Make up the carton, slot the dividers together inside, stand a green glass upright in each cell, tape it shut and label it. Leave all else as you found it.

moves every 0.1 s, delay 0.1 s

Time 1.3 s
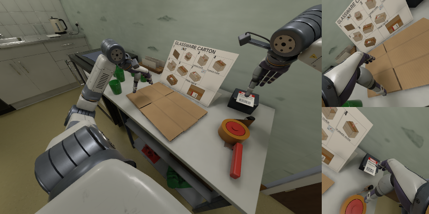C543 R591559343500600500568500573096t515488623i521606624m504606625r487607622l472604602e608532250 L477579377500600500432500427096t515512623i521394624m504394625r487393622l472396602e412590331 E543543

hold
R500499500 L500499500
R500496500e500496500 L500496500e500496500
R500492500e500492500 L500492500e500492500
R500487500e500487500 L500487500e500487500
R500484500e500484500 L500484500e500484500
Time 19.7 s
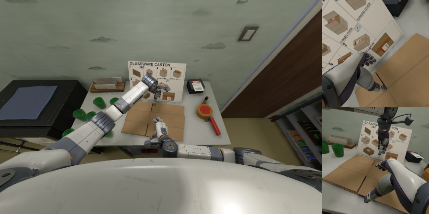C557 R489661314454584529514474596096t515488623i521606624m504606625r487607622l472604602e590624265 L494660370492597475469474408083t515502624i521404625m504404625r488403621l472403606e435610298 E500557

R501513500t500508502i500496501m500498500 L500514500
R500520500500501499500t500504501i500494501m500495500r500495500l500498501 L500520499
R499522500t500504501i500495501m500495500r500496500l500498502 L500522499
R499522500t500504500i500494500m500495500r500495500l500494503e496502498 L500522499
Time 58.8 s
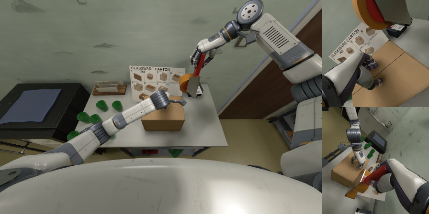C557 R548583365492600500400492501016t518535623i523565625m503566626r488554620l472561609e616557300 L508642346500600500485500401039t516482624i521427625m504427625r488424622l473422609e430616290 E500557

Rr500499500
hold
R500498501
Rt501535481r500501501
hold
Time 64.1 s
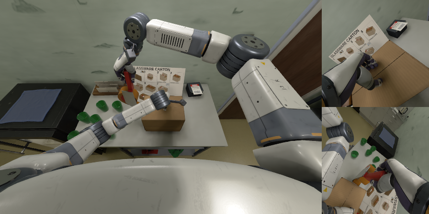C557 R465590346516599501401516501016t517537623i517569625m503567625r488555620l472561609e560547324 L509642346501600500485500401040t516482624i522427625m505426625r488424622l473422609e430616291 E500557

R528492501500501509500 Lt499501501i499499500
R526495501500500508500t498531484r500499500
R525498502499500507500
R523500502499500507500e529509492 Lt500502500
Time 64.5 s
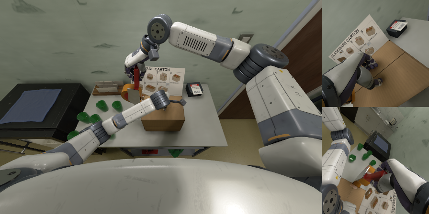C557 R476587346498600501400498501016t515536623i517567625m503567625r488556621l472561609e575552323 L509642346501600500485500401040t515481624i521427625m504426625r488424622l473422609e430616291 E500557

R522501501500500507500r500501500e528508491
R522501501500500507500
R523501501500500506500 Li500498500
R524501501500500504500t499533483r500499500 Lm500499500
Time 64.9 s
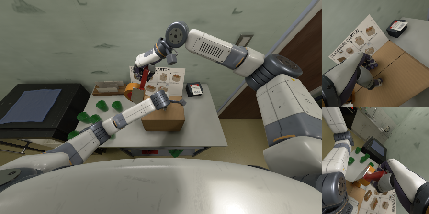C557 R484587346485599501401485501016t515535623i517567625m503566625r488556621l472561609e587558319 L509643346501600500485500401040t515482624i521427625m504426625r488424622l473422609e430616291 E500557

R525502501499500503500
R524503501499500502500
R519503502500500501500r500501500 Lt500501500i500499500
R510502501 Lt500499500i500500501
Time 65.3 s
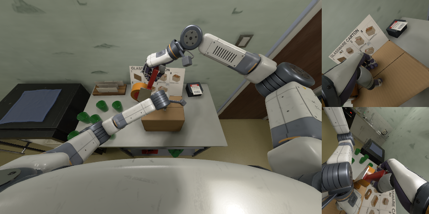C557 R492587346481598500402481501016t515535623i517566625m503566625r488555621l472561609e597562314 L508643346501600500485500401040t515482624i521427625m504426625r488424622l473422609e430616291 E500557

Li500501500
Rt499533483i503474490r500499500 Lt500498500
hold
L499505499t500499500
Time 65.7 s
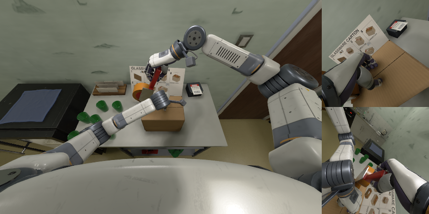C557 R495587346480598501402480501016t515535623i521566626m504566625r488556621l472561609e599562312 L509643346501600500485500401040t515482624i521427625m504426625r488424622l473422609e430616291 E500557

Ri498477491r500501500 L499498496500501501500
L499491489502502500500t500499500m500501500
L497490472505506499500t500501501i500498501m500499501
Rt500534482r500499500 L493496455509510498500
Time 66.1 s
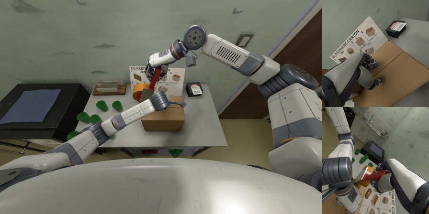C557 R495587346480598500402480501016t514535623i521566626m504567625r488556621l472561609e599562312 L508641343501600502483502401039t515481624i521428625m504426625r488424622l473422609e429616290 E500557

L492502445510513497500m500499500e464509470
L492505447510513497500e465506471
Rt501534483r500501500 L495512466506509498500e476504477
R502502502 L498518485e488503485
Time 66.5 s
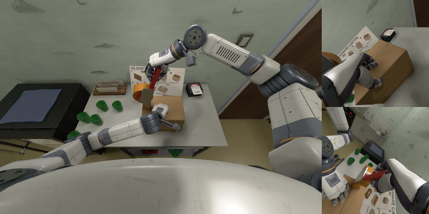C557 R495587346480598500402480501016t514535623i521565625m504567625r488555621l472561609e599562313 L506641325505599514469515406042t515482625i521425626m504425625r488424622l473422609e416619280 E500557

R512504501500500501500 L500514498500501500500
R523505499500500503500r500499500e520504487
R530505497500500504500e526505482
R531505497500500503500
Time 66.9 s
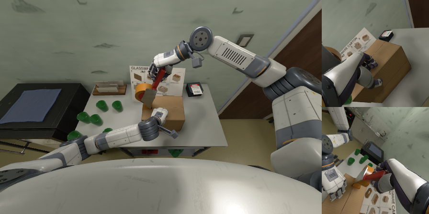C557 R499587346477597500403477501016t514535623i521566626m504567625r488556621l472561609e603563310 L505644321507598517465519408042t515482625i521425626m504425625r488424622l473422609e413620276 E500557

R532506499500500503500t502534483r500501500
R532506500499499503500 Lm500500501
R534506500499499502500
R535506500500500501500t503534483r500499500 Lm499501501
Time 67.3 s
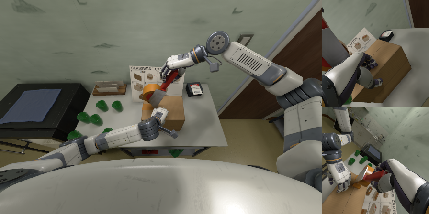C557 R512588344470595500405470501016t514535623i521566626m504567625r488556621l472561609e613566301 L505644321507598517465519408042t515482625i521425626m504425625r488424622l473422609e413620276 E500557

R536506501500500501500 Li501500499
R536505501500500501500e519499479
R536505501499500501500i499476491r500501500e517498480
R536505502499500501500e516498480
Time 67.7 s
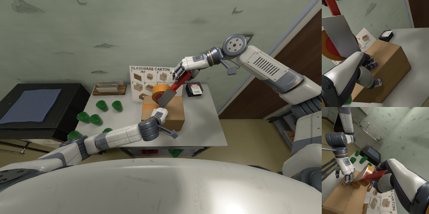C557 R526589344466594501406466501016t515535623i521566626m504567625r488555621l472561609e621568292 L505644321507598517465519408042t515482625i522425625m503425625r488424622l473422609e413620276 E500557

R536506502500499501500 Li499500501
R537506501500499501500m501483493r500499500 Lm501500502
R536506501500500500500
R536506501500500500500
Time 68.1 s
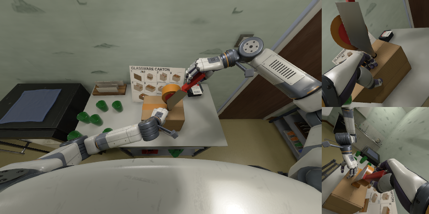C557 R540590344462592500408462500016t516535623i521566626m504567625r488556621l472561609e627568284 L505644321507598518465519408042t515482625i521425626m504425625r488424622l473422609e413620276 E500557

R535506502500500501500r500501500 L500507501
R535506502500500501500
R535507502500500501500e508495486
R535507502500500501500r500499500e508494486
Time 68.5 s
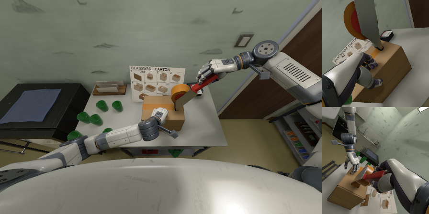C557 R554592344458591501409458501016t516535623i521566626m505567625r488556621l472561609e632568276 L505644321507598518465519408042t515482625i521425626m504425625r488424622l473422609e413620276 E500557

R534507501500500502500
R533507501500500504500
R530507501500500510500r500501500
R527507502500499517500 Lm500499502
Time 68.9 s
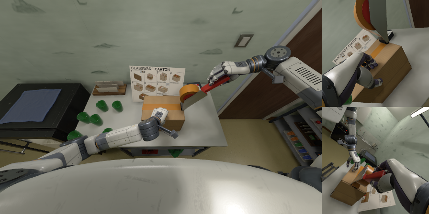C557 R567593344451587501413451501016t516535623i521566626m505566625r488555621l472561609e634567271 L505644322507598518465519408042t515482625i521425626m504425625r488424622l473422609e413620276 E500557

R524506502500499521500
R522504502500500523500t506533483m500481491r500499500e495521498
R521506501500500522500e492527498 Lm500498502
R521510500500500520500t510534483i499479491e490528500
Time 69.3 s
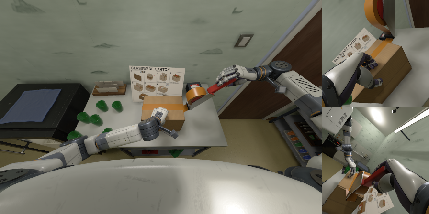C557 R575596343428569500431428500016t511535623i522564625m505567626r488556621l472561609e634573268 L505644321507598518465519408041t515482625i521425626m504426625r488424622l473422609e413620276 E500557

R520518500500499515500r500501500e487529503 Lm500497502
R518525501500499510500e485529504
R510525501499500508500e484529505
R502519501499500510500t509535483i496480492r500499500e484527504
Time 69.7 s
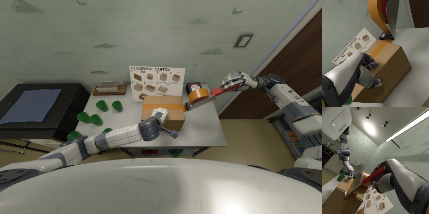C557 R583603343417555500445417499016t513535623i524563625m505567626r488556621l472561609e629584268 L505644321507598518465519408042t515482625i521425626m504426625r488424622l473422609e413620276 E500557

R491511501499500513500e482528503 Lm500497502
R484506501500500514500e482528501 Lm500496502
R486502501500500511500t509536482i499479492r500501500e487519500
R491499500500499507500m500485492r500502501e492510501
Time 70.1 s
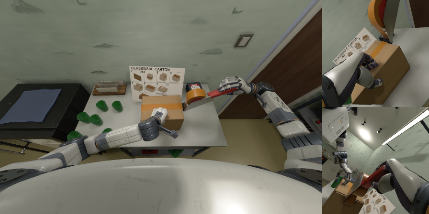C557 R579607343410543501457410500016t513532624i520562625m505564625r488555621l472561609e623594269 L505644322507598518466519408042t515482625i521425626m503425625r488424622l473422609e412620276 E500557

hold
Rt511538481i500482493r501500500 Li501500500
Rr500500499
R495502503 Lm501499501
R493508506500497505500t512539481r500498499e484513513
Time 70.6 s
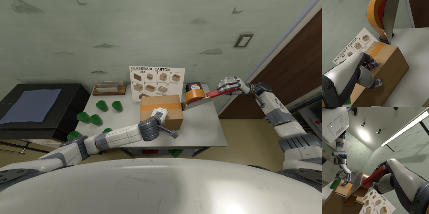C557 R579607343410543501457410500016t512532623i521562625m504564625r488556621l472561609e622596269 L505644321507598518466519408043t515482625i521425626m503423625r488424622l473422609e412620276 E500557

R491513509499495505500e477516520
R489516510499495504500 Lm501500501
R489516511499495504500 Li500499500
R490517511499496504500
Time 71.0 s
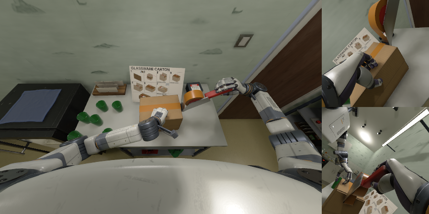C557 R578611346409542498458409499016t513532623i522562625m504564625r488555620l472561609e616599275 L505644321507598518466519408042t515482625i521426625m504424625r488424622l473422609e412620276 E500557

R497512509500496500500
R508504505500498492500t512538481
R512488503501499486500
R508471501501500483500t507538480i498479491m500487493 Lm501500502
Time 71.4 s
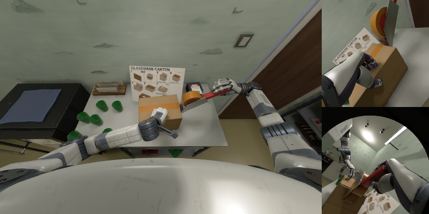C557 R578616349412547494453412497015t518533623i522564626m504563625r488554620l472561609e613598281 L505644321507598518466519408042t515482625i521425625m504424625r488424622l473422609e413620275 E500557

R500458500502500482500t501538480m500491495e526474488
R494452499502500482500e525472490
R491448499501500483500t497537481i501478491m501494497e521470495 Lm500500502
R489449500501501483500
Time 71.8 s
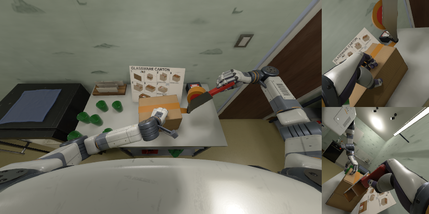C557 R579603349428570495431428495013t525533623i519564625m504559623r488554620l472561609e623588277 L505644322507598518466519408042t515482625i521425625m504424625r488424622l473422609e413620276 E500557

R491459502503500483500 L500505500
R494478506505499485500 L498502500498499501500
R498505511507497487500t499537481i497478491m500489495 L496498500498498501500
R500531517509496489500 L494492501
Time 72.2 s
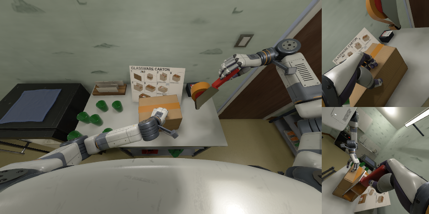C557 R576588350448585498415448492015t521533623i523564626m504563624r488554620l472561609e627578279 L505643321506598518466519408043t515482625i521425625m505423626r488424622l473422609e413620276 E500557

R502548520511495489500 L492486501499498500500m500502499
R502552520512494489500 L492483501499497500500
R502553519512494489500e489508510 L492483500499497500500
R502552518512494489500 L493483500500497500500m499500499
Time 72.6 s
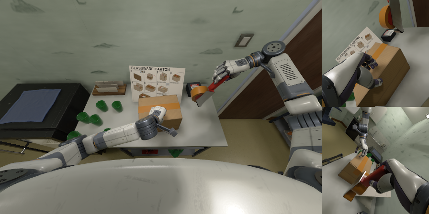C557 R577605357463593507408465480015t519533623i522564625m504563624r488554620l472561609e622581283 L502639321505599516469517407042t515482625i521425625m505425626r488424622l473422609e412619276 E500557

R503549518512495490500 L490485500
R502544516511495491500 L485487502499500500500
R502533511509497493500 L473492507497503501500t500503500i500497500m500496500r500497500l500497500e472483502
R501517504t500536482 L458499512496506502500e454472497
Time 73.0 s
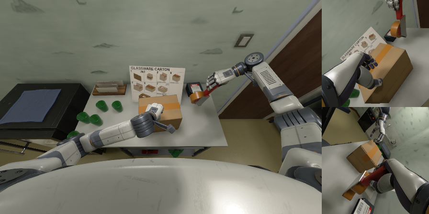C557 R579626365476595520407483468015t519534623i522564625m504563624r488554620l472561609e617585287 L497632321505599516471517406042t515482625i521425625m504425625r488424622l473422609e410618277 E500557

R501507499503500500500 L447504515495509503500t500505500i500495500m500495500r500495500l500495500
R500503497502500501500 L444506515494510503500
R501503496502500501500 L443505516494510503500t500505500i500495500m500495500r500495500l500495500
R501504497503500501500 L444505517494510503500i500497500
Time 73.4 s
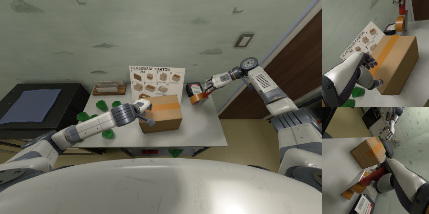C557 R580631366479595525407488467016t517533623i522564625m504564625r488554620l472561609e617587286 L479634327502600508460509409051t515486625i521420625m504420625r488420622l472417609e390604274 E500557

R502504498 L444505518494511503500t500505500i500496500m500495500r500495500l500496500
R502504498502500501500 L444505517494511503500i500497500l500497500
R502504498502500501500 L444505517494510503500t500505500i500495500m500495500r500495500l500496499
R501504497502500501500 L444505516494509503500
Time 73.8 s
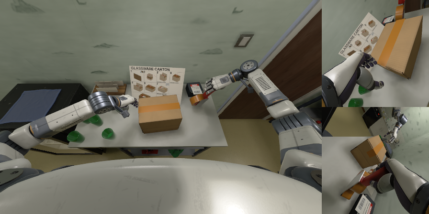C557 R580633366478594527407488466016t517534623i522564625m504564625r488554620l472561609e618588284 L459635333499600501448500414060t515491625i521416625m504416625r488415622l472413609e373587268 E500557

R501502498502500501500 L456504513496508502500
L476502507
hold
L501500499
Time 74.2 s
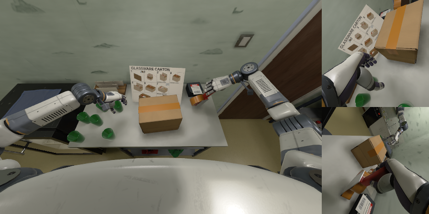C557 R581635365478593529407488466016t517534623i522564625m504564625r488554620l472561609e618589283 L439637339496600495439493421067t515495625i521412625m504412625r488411622l472410609e368578264 E500557

hold
hold
hold
R499500499 L500500498
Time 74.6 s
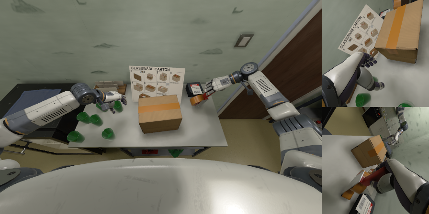C557 R581635365477593529407488466016t516534623i522564625m504564625r488554620l472561609e618589283 L438637339495600495438493422068t515495625i521412625m504412625r488411622l472410608e368578264 E500557

L501501497
hold
R500499499
hold
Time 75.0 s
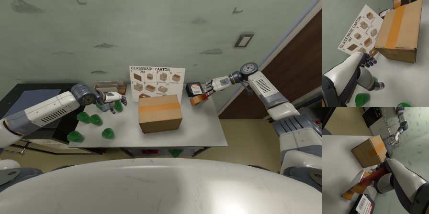C557 R580635365477593529407488466016t516534623i522564625m504565625r488554620l472561609e618589283 L439637338495600494438493422068t515495625i521412625m504412625r488411622l472410608e368578264 E500557

hold
R504506489507500504500t502533484i498480492r500501500
R509513478513499506500t501527489i499483494m501488496r500501501
R513517470514499505500t501523491i499485495m501489496
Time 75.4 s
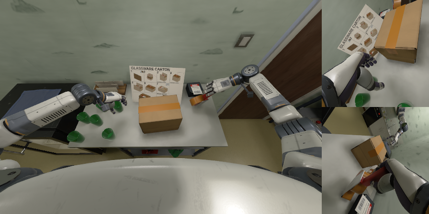C557 R581637362475590535407488465016t515534623i521564625m504565625r488555620l472561609e620589280 L439638338496600494438493422068t515495625i521412625m504412625r488411622l472410608e368578263 E500557

R512518469509499503500t502520493i499487496m501490496
R511521469504500500500t503518494i499489496r500502500e515497469
R510523470501500497500t504517494i499491496m500490496e514493473
R509525470500500496500t504517495i499491497m500491497
